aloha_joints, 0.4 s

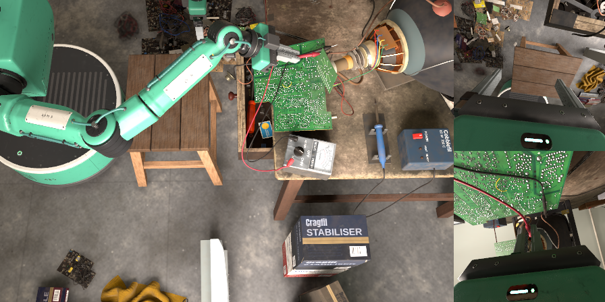R joints 109 22 -92 61 63 -56 -130, 903 -164 855, 87 3 -50, 0 100 6, 8. L joints 113 14 -95 72 -69 98 -122, 646 32 756, 0 0 -100, 0 -100 0, 110. Torso joints 196. Camera 739 -808 1888, -2 34 -94, 100 -1 -2
[1.978, 0.253, -1.661, 1.253, -1.202, 1.706, -2.134, 1.00, 1.896, 0.391, -1.606, 1.061, 1.098, -0.972, -2.274, 0.07, 0.196]

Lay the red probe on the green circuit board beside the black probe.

[1.978, 0.254, -1.661, 1.255, -1.203, 1.705, -2.133, 1.00, 1.867, 0.303, -1.606, 0.919, 1.159, -1.046, -2.323, 0.00, 0.197]
